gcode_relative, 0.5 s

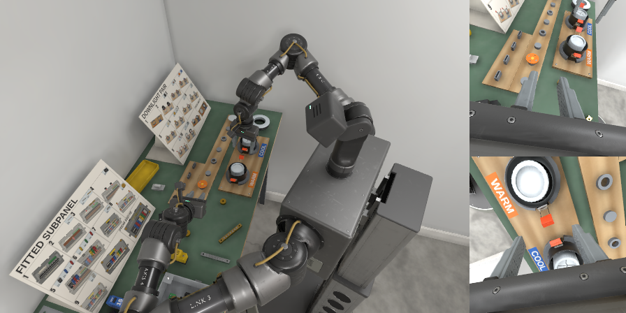R 462 -182 108, 2 6 -100, 99 12 3, 70. L 449 145 160, 30 -78 -54, -93 -36 0, 30. Base. Camera 5 557 1024, 37 -55 -75, -84 -54 -2

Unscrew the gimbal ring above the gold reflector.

T1 G91 G1 X-15.0 Y63.5 Z0.0 A-2.6 B0.6 C8.0 S70.0
